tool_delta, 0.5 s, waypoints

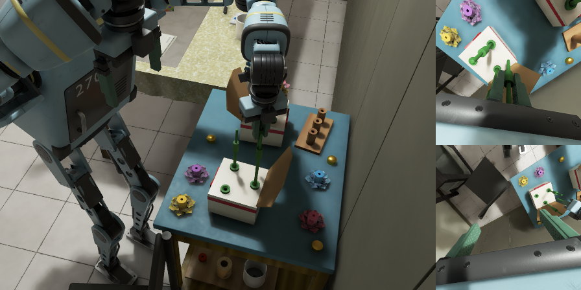R -144 497 602, 0 100 0, 54 0 84, 110. L 123 814 777, 1 100 0, 95 -1 32, 15. Base. Camera 1055, 1 74 67, 100 -1 0

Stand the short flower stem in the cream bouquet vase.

R500500499500500500500 L486400537502500502497 B500500500
